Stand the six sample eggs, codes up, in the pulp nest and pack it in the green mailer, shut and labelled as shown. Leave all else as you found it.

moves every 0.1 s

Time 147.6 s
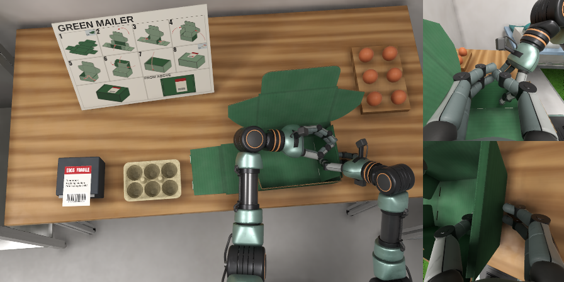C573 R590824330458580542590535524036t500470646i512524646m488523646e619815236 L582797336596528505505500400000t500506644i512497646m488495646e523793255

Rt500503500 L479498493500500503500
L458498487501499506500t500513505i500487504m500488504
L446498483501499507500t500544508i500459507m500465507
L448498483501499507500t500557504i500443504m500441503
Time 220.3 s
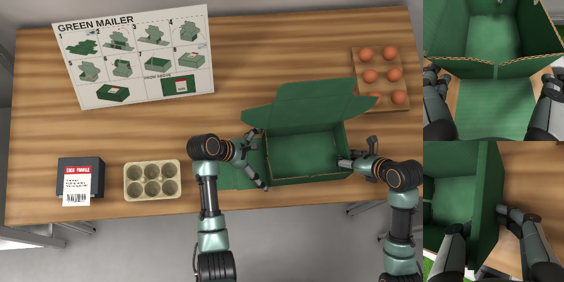C573 R599823332463583541593529524005t500489643i512511645m488512645e626814239 L539823332575566505504504400126t500592635i512408635m488416640e504798251

Rt500509496i500488495m500489495 L480478485496494500500t500512489m500481488
Rt500511495i500486494m500487494 L488485486496495500500t500509492i500492495m500485490
Rt500514493i500485493m500485493 Lt500504496
Rt500513494m500486494
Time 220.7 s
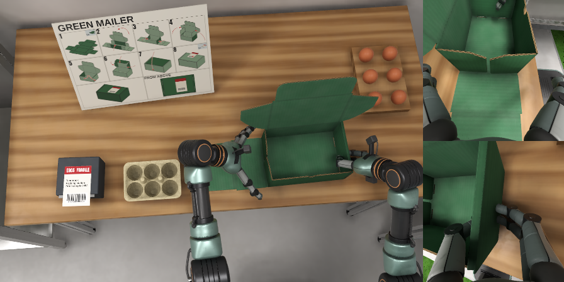C573 R599823332463583541593529524006t500488643i512511645m488512645e626814239 L535818328575566507509500400126t500602626i512398629m488398629e500800248

Rt500510496i500489495m500489495
Rt500511496i500488495
Rt500513494i500486494m500487494
Rt500510496i500489495m500490496 Lt500498502i500501501m500501501
Rt500511496i500488496m500489496 Lt500492507i500508506m500507506
Lt500483514i500518512m500517512
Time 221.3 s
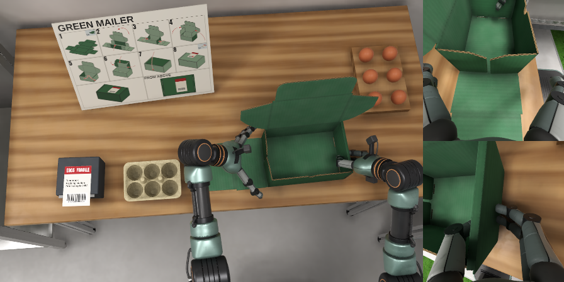C573 R599823332463583541593529523006t500488644i512511645m488511645e626814239 L535818329575566507509500400126t500598630i512402632m488402632e500800248

Rt500512495i500488495 Lt500477517i500524515m500524515
Lt500480513i500521512m500522512
hold
Lm500506503
